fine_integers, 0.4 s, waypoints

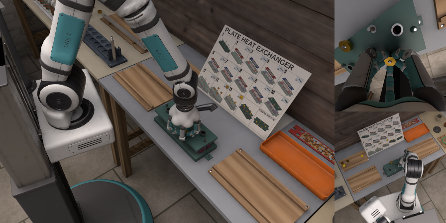R 415 -105 83, 9 9 -99, -94 -33 -12, 21, tips 0 -19 146, 18 -5 146, 11 15 145, -11 14 145, -17 -7 146. Base. Camera 50 -701 886, 31 63 -71, 90 -43 2
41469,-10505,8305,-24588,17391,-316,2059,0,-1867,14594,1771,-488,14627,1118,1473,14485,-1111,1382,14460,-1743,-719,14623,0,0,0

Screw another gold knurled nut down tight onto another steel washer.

41569,-10486,8461,-17702,24304,288,573,50,-1346,14336,987,-232,14176,645,937,14177,-730,915,14184,-1118,-356,14282,-4,-6,-1
